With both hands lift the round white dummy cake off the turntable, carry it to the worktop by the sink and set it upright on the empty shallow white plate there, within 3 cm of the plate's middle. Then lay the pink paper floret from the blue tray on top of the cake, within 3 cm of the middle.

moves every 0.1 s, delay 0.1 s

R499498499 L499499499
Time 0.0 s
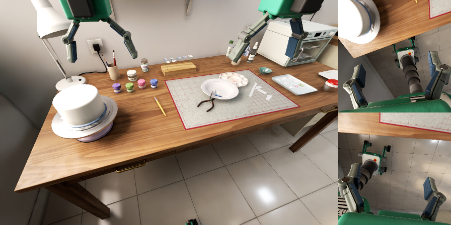C545 R548530326500600500599500516116e619476281 L459532331500600500599500515116e430454254 E491544

B502505500
B506517500
B511532500
B515544499
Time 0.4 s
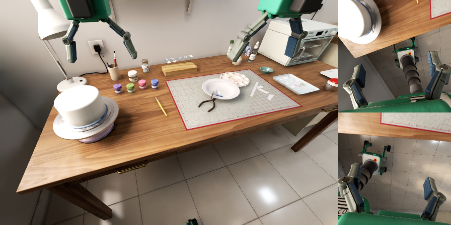C545 R547530326499600500599501515116e617476281 L458532331499600500599501515116e428454253 E491544

R489497498 B517550499
L492499497 B516548500
B513539500
B509524500
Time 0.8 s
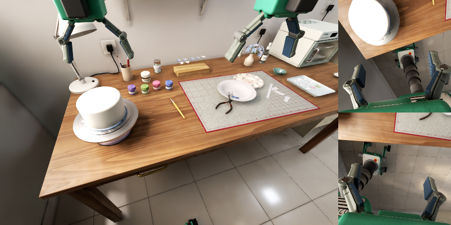C545 R546529326501600500599499516116e620475281 L457532330501600500599499516116e431454253 E491544

hold
hold
hold
hold
